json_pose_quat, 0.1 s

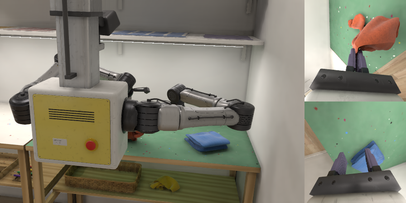R 432 -316 920, 26 0 -97, 97 0 26, 50. L 436 -65 1002, 63 11 -77, -75 -13 -64, 4. Base. Camera -984 -388 1456, 95 13 -29, 14 -99 3
{"right": {"position": [0.432, -0.316, 0.920], "rotation": [0.092, 0.701, 0.701, 0.092], "gripper": 0.050}, "left": {"position": [0.436, -0.065, 1.002], "rotation": [0.262, -0.720, 0.604, -0.220], "gripper": 0.004}, "base": [0.000, 0.000, 0.000]}

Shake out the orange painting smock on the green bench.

{"right": {"position": [0.431, -0.317, 0.920]}, "left": {"rotation": [0.262, -0.719, 0.604, -0.221], "gripper": 0.000}}
